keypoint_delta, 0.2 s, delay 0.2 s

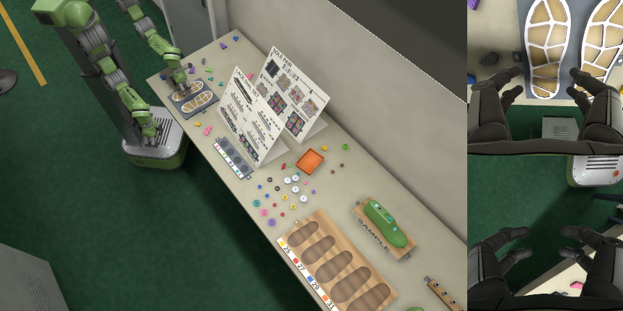R -523 1532 942, 0 100 0, 17 0 99, 42, tips 18 -29 131, 18 29 131, -18 29 131, -18 -29 131. L -405 1527 1264, 0 100 0, 58 0 -81, 76, tips 18 46 146, 18 -46 147, -18 -46 147, -18 46 147. Base. Camera 1593, -7 88 48, 100 8 0

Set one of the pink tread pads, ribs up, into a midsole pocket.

R500500500499500496501500504t500499500i500500500m500500500r500500500 L500500500512499483488499516t500513503i500487502m500487502r500513502
